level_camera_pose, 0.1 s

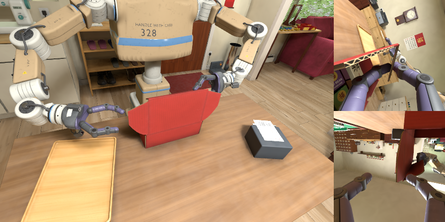R -119 360 376, 100 4 0, 0 0 100, 62, tips 0 -40 146, 0 39 147. L 140 336 531, -82 4 -57, -21 -95 24, 0, tips 0 12 147, 0 -2 144. Base. Camera 1353, 6 64 77, 100 -9 0
R470590344600504500500500600062t500500500i500500500 L535584383418504443479405524000t500500500i500500500 B500500500

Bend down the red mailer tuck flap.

R471590344600500498502500600063t500499500 L535586382418505443476406526000t500480490i500516490
